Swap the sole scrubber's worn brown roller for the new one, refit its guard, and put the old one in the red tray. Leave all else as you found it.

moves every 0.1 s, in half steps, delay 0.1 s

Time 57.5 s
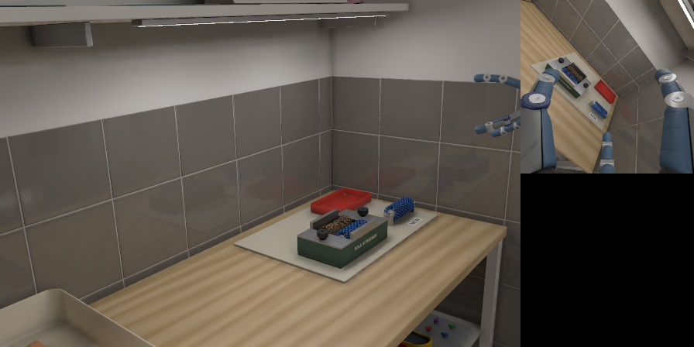C517 R626556535420529552546476585142t500418647i571541647m429541647e664492436

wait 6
Rt500503500i498499500m502499500
Rt500508500i493496500m507496500
Rt500512500i490494500m510494500
Rt500510500i491495500m509495500
Rt500508500i491495500m509495500
Rt500506500i491495500m509495500
Rt500505500i491495500m509495500
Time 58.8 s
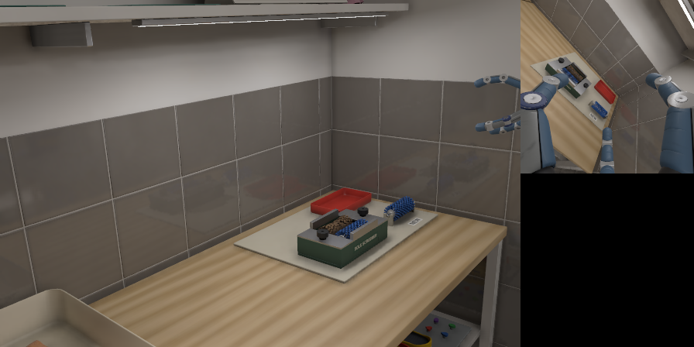C517 R626556535420529552546476585120t500432647i559534647m441534647e664492436

Rt500506500i491495500m509495500
Rt500507500i491495500m509495500
Rt500507500i491494500m509495500 B501500500
Rt500508500i491494500m510494500 B507498500
Rt500508500i490494500m510494500 B518495500
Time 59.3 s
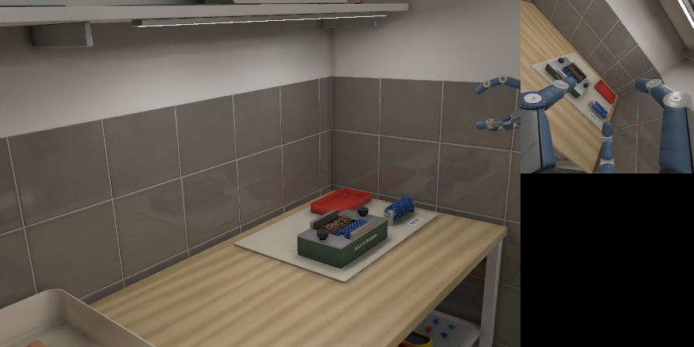C517 R626556535420529552546476585093t500442647i545526647m455526647e664492436

Rt500508500i490494500m510494500 B529492500
Rt500508500i489494500m511494500 B536490501
Rt500510500i489494500m510494500 B537490501
Rt500512499i494497499m505497499 B535491500
Rt500512499i496498499m504498499 B527493500
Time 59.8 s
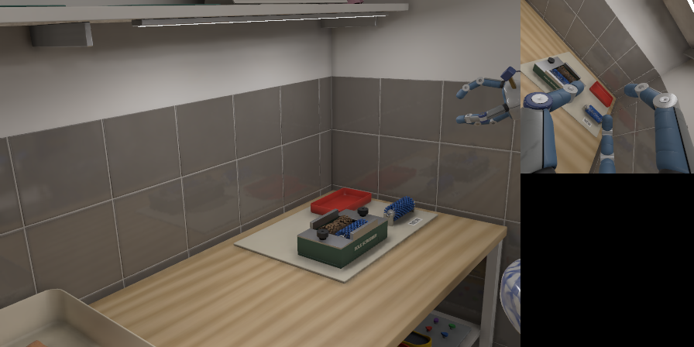C517 R618556549420529552546476585061t500455647i530517647m470518647e656492450

Rt500506500 B516495500
Rt500503499i492496498m508495498
Rt500503500i499500500m501499500
Ri498499500m501499500
Rt500508499i494496498m506497498
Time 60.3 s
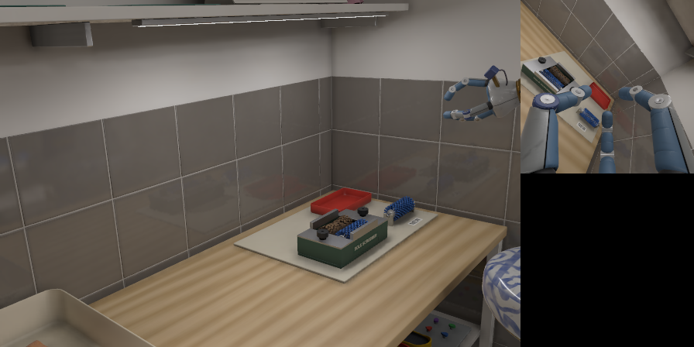C517 R614556556420529552546476585043t500466646i523514646m477513646e652492457

Rt500502501i502501501m498501501
Rt500501501
Rt500499501
hold
hold
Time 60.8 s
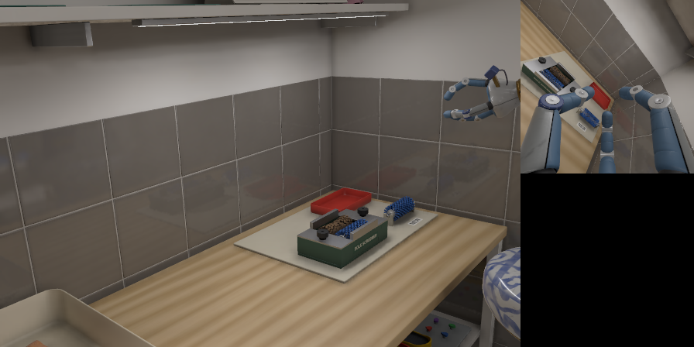C517 R614556556420529552546476585044t500470647i526515647m474515647e652492457

hold
R499500502496500501500
R497502505491500504500
R494504508485500506500
R491506513477498508500
R487508515470498511500
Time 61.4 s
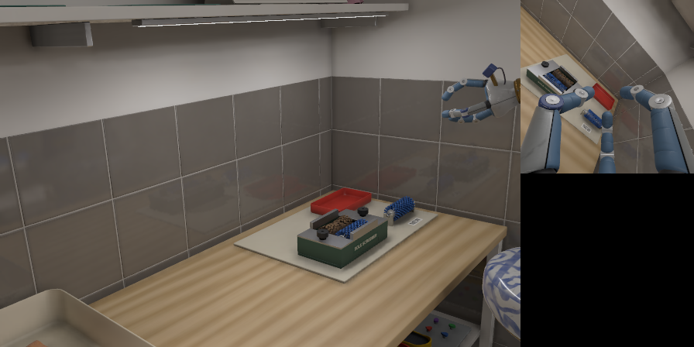C517 R613557557418532548546487588044t500470647i526515647m474515647e652492461

R484510520462500511500
R481516523455502511500
R477520524449504510500
R474526527445504509500
R472532528440506506500
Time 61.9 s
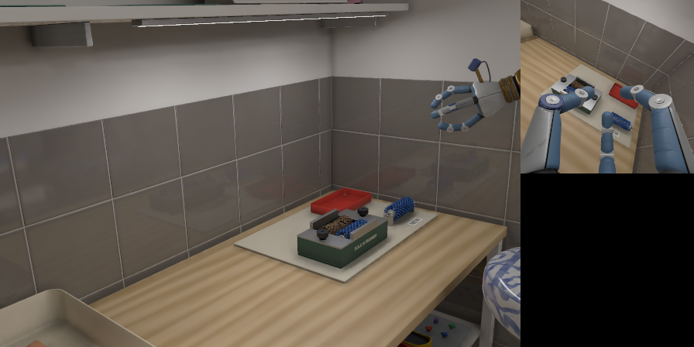C517 R607562563415541533547530583044t500470647i526515647m474515647e653492474

R468540530435510502500e486508567
R464546529431514496500e472512569
R460550528430516490500e461516567
R460554528431520486500e456520566
R459560525434524481500e447524562
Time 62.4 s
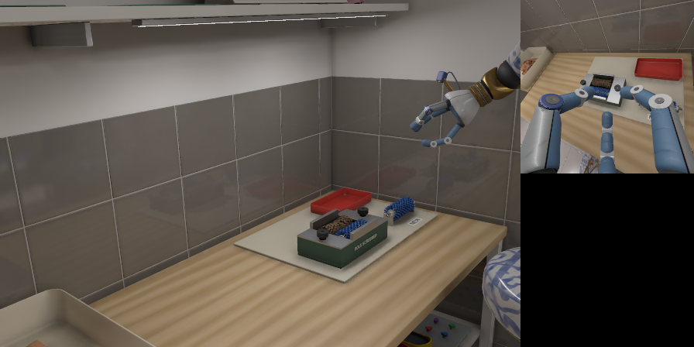C517 R598575570421560511558569543044t500470647i526515647m474515647e645496493

R456564521436528474500e440528556
R453562520441532469500e433532547
R455562517446536464500e429536540
R454562515453538460500e426538533
R454558513463538460500e423540523
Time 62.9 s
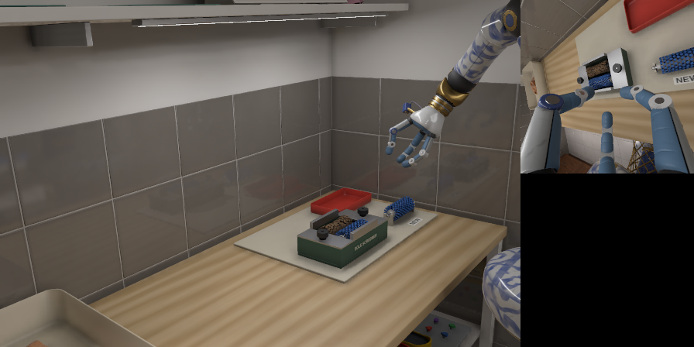C517 R587593575444582493582555486044t500470647i526515647m474515647e626505507

R453554509471540458500
R454548507477540458500
R454542507484540461500
R456538505493538463500
R457534502498536466500
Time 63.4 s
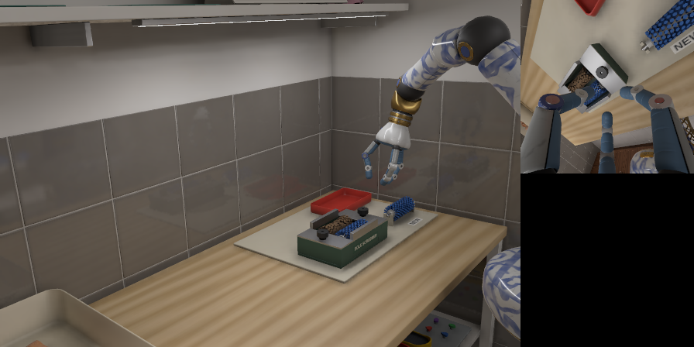C517 R576607577475596490584517448044t500470647i526515647m474515647e607517509

R459528500503532470500
R463522501506528474500
R468516497507524480500
R473514498506518484500
R479510497505514488500e480518493
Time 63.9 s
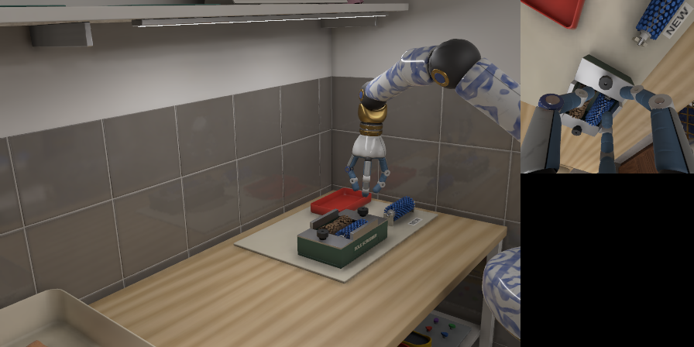C517 R568612577495600497571502430044t500470647i526515647m474515647e596525505

R485506499504510491500e488510495
R492502500
R498500499502502500500
R500500500
hold
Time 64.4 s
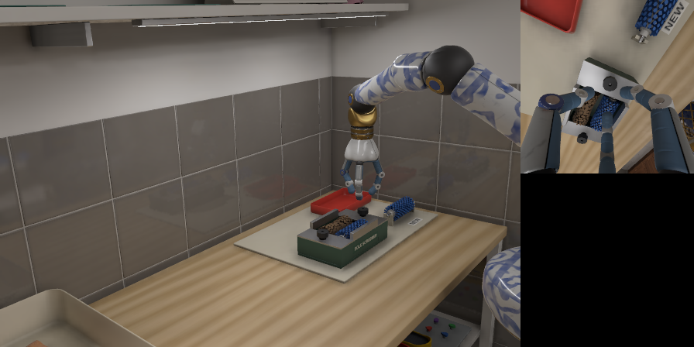C517 R565613577500600500567500426044t500470647i526515647m474515647e592527504

hold
R502516501500510500500
R504534501500522500500
R507542502500528500500
R507542502500528500500
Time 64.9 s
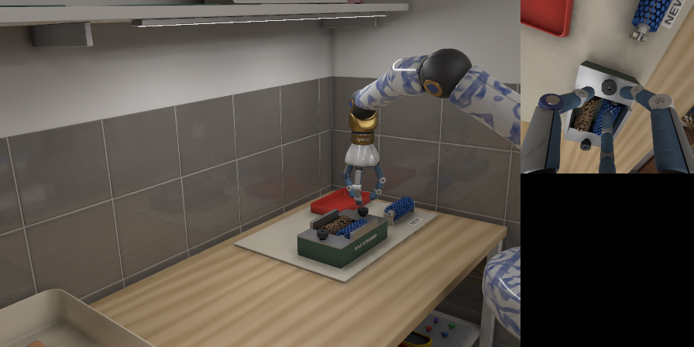C517 R566619578500600500556500417044t500470647i526515647m474515647e591530505

R505536503500524500500
R502530501500518500500
R502522501500510500500
R502514500500504500500
R502506500
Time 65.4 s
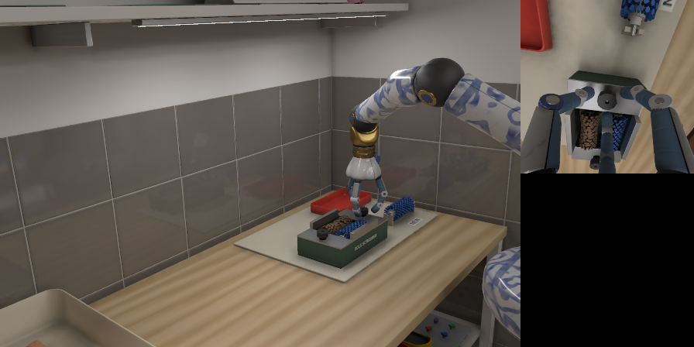C517 R567627578500600500544500410044t500470647i526515647m474515647e589533506

hold
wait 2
Rt500506500i495497500m505497500
R500500500500498500500t500512500i490494500m510494500
R500500500500496500500t500510500i492495500m508495500
R500500500500494500500t500506498i492496497m508496497
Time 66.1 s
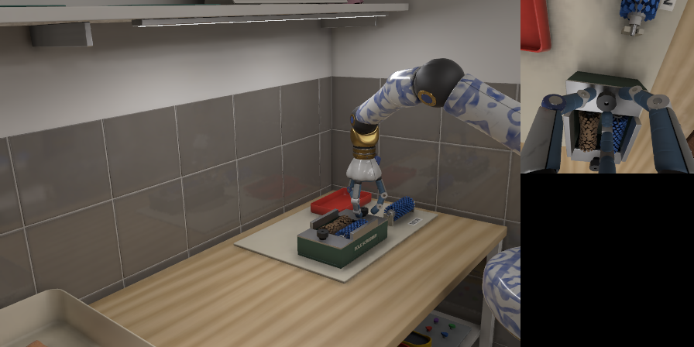C517 R567627578500600500544500410035t500476647i522513647m478513647e589534506

R500498500500490500500t500511495i487492493m513493493
R500498500500480500500t500517491i480488488m520489488
R500498500500442500500t500518491i480487487m520489488
R500498500500404500500
R500496500500386500500i481487488
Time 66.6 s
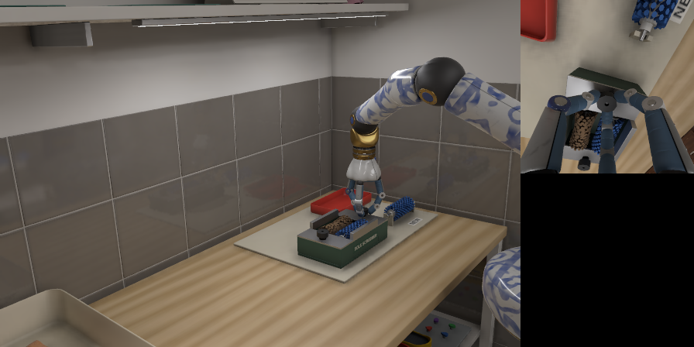C517 R567627578500600500571500430023t500480646i516510645m484510645e591532508

R500496500500382500500t500516492m519488489
R500496500502380500500
R500496500502384500500
R500496498500384500500
R500496498500382500500
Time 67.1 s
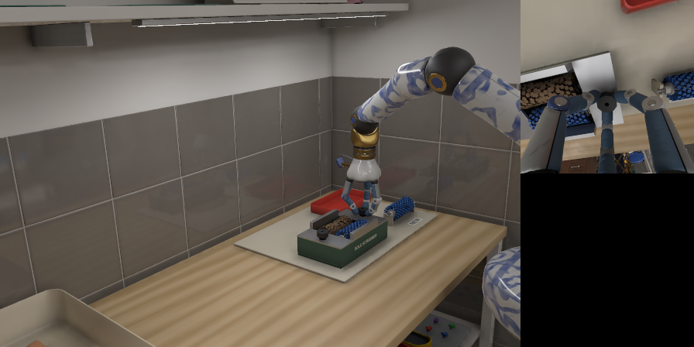C517 R567627578500600500595500531023t500481646i516511646m484510645e598528512

R500496498500382500500i482486488
R500496498500384498500
R500496498500384500500
R501496498500380500500
R501496498502382500500
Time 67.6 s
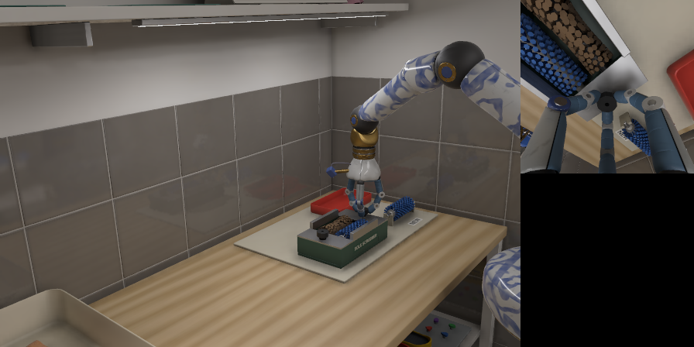C517 R567627578500600500516500599023t500481646i516511646m484510646e604526517

R501496498502384500500
R501496498500384500500
R501496498500382498500i482485488
R501496498500382498500
R502496500500384500500
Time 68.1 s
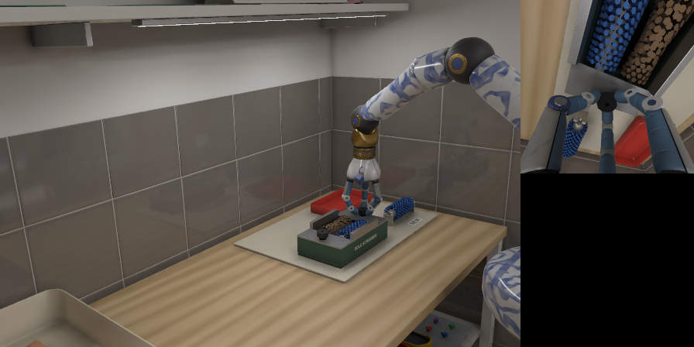C517 R567627578500600500419500559023t500481646i516510646m484510646e611525522

R502496500500382500500
R501496498502382500500
R502496500502382500500
R502496500500382498500i483485488m518487488
R502498500500382498500
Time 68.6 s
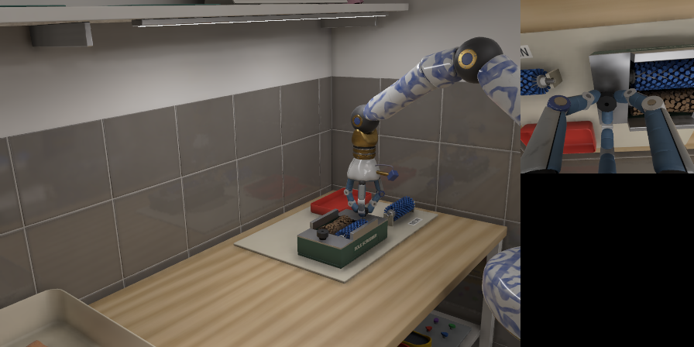C517 R567627578500600500410500455023t500480646i516510646m484510646e617526527

R502498500500380500500
R502496500500380500500
R502496500502382500500
R502498500502384500500
R502498500500382500500
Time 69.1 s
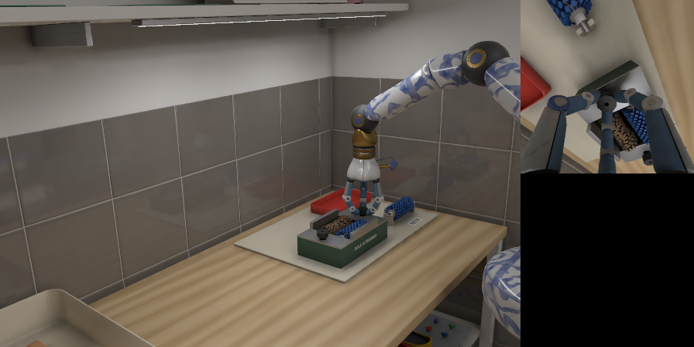C517 R567627578500600500489500401023t500480646i516510646m484509645e623528531

R502496500500382500500
R502496500500392500500
R500496500500432500500
hold
hold
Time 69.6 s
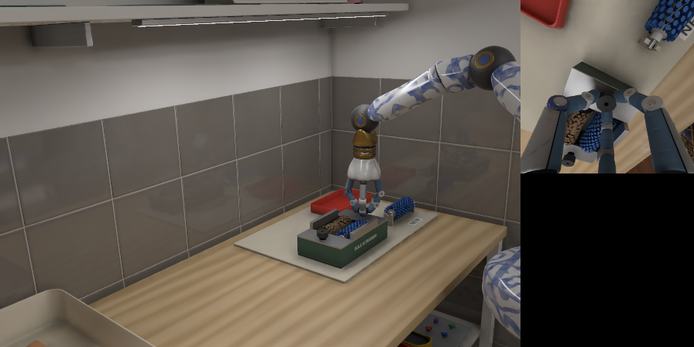C517 R567627578500600500575500434023t500480646i516509645m484509645e628531536

hold
Rt500509496i491492495m509493495
R500498500500502500500t500499500i499500500m500499500
R500498500500504500500i501500500m499500500
R500498500500506500500t500499500i501501500m499501500
R500498500500510500500t500498500i502501500m499501500
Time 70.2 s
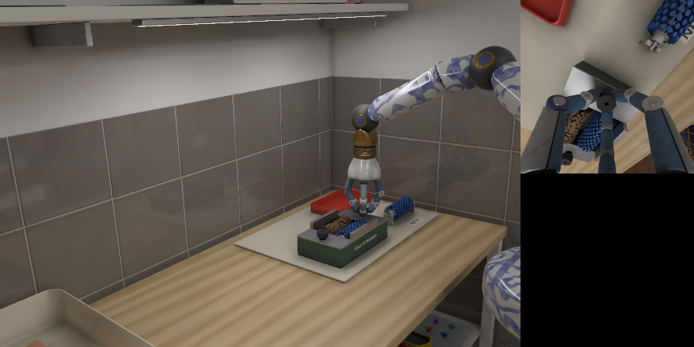C517 R567627578500600500574500433026t500478646i518510646m482510646e628531536

R500498500500520500500t500498500m498501500
R500500500500558500500t500493500i506503500m493504500
R500500500500596500500i506503500
R500498498500616500500i505503500
R502500500498620500500i503502500
